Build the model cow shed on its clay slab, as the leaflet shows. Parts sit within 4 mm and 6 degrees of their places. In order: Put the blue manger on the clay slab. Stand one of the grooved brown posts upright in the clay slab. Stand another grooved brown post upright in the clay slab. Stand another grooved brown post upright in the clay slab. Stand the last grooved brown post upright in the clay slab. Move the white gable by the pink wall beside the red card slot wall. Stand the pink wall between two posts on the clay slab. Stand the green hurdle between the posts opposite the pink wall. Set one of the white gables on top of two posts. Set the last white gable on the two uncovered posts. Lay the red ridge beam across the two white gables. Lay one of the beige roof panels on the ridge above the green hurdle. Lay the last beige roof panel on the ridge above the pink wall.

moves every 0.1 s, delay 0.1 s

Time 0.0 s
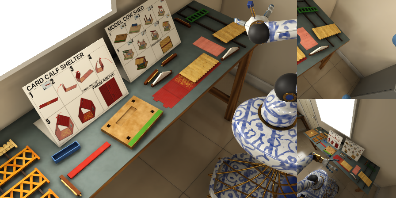C548 R611704536526546585596499471142t500418647i571541647m429541647e671656462

hold
R500497500t500506500i495497500m505497500
R500492500t500512500i490494500m510494500
R500492500t500511500i490494500m510494500
Rt500509499i491495499m509495499
R500499500t500506500i491495500m509495500
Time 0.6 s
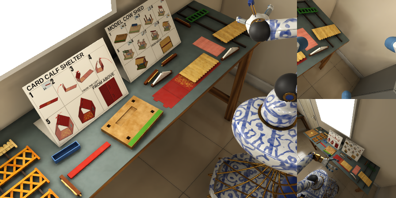C548 R611702536526546585596499471123t500430647i560535647m440535647e672656462

R500499500t500505500i490495500m510495500
Rt500506500i490494500m510494500
Rt500507500i490494500m510494500
Rt500508500i490494500m510494500
Rt500508500i490494500m510494500 B501501499
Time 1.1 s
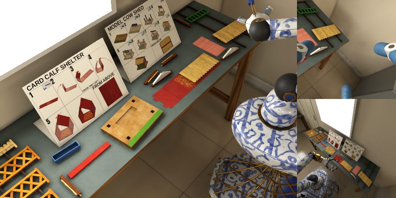C548 R611702536526546585596499471094t500441647i545526647m455526647e672656462

Rt500508500i490494500m510494500 B504507495
Rt500508500i496497500m504497500 B510516489
Rt500508500i495497500m505497500 B516526482
Rt500511500 B522535476
Rt500502500i495498499m505498499 B527542470
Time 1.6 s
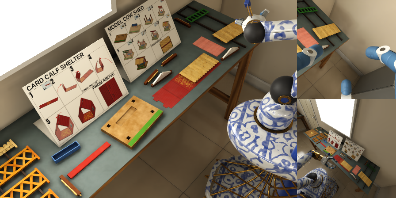C548 R606702532529546584595499468069t500454647i535520647m465520647e666656457

Rt500511498i484491496m516491496 B532548466
Rt500504500i499500500m501500500 B535553462
Rt500507499i495497499m505497499 B537557460
Rt500500501i507504502m493504502 B538558459
B538557459
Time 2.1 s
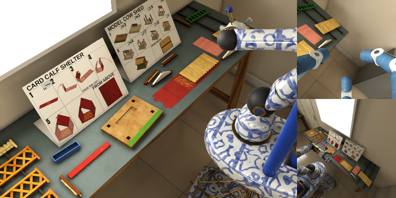C548 R588702520540546579590499455050t500464646i527516646m473516646e639656439

B537555460
Rt500499500 B534552463
B531548467
B526542471
B521534476
